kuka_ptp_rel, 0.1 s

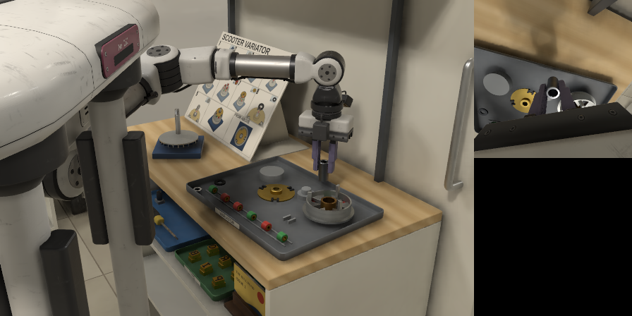R joints 15 104 91 84 76 90 102, 541 -488 68, 0 -1 -100, -37 -93 1, 23. Torso joints 563. Base. Camera -541 -381 558, 91 8 -40, 8 -100 -1

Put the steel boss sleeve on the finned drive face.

PTP_REL {A1 -3.10, A2 0.50, A3 -0.94, A4 1.72, A5 -0.51, A6 0.49, A7 1.17}
GRIP(13.6)
